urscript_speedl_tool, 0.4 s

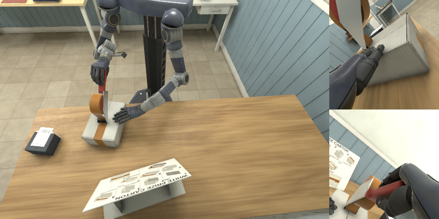R -319 662 594, -9 69 -72, -6 -73 -68, 16, tips 15 30 124, 21 61 127, 4 62 126, -13 53 122, -27 55 110. L -188 887 501, -31 95 -10, 91 32 26, 30, tips 55 -104 74, 27 -144 97, 4 -154 101, -18 -145 98, -40 -124 84. Base. Camera 1745, 3 84 54, 100 -3 0

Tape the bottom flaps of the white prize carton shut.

speedl(in_tool([0.000, 0.000, 0.000, 0.00, 0.00, 0.00]), a=5) # right
rq_move(251) # right
set_thumb([0.000, 0.000, 0.000]) # right
set_index([0.000, 0.000, 0.000]) # right
set_middle([0.000, 0.000, 0.000]) # right
set_ring([0.000, 0.000, 0.000]) # right
set_little([0.000, 0.000, 0.000]) # right
speedl(in_tool([-0.067, -0.026, 0.010, 0.00, 0.00, 0.00]), a=5) # left
rq_move(215) # left
set_thumb([0.000, 0.000, 0.000]) # left
set_index([0.000, 0.000, 0.000]) # left
set_middle([-0.001, 0.004, 0.002]) # left
set_ring([0.000, 0.000, 0.000]) # left
set_little([0.000, 0.000, 0.000]) # left
set_base([-0.072, -0.022, 0.000])
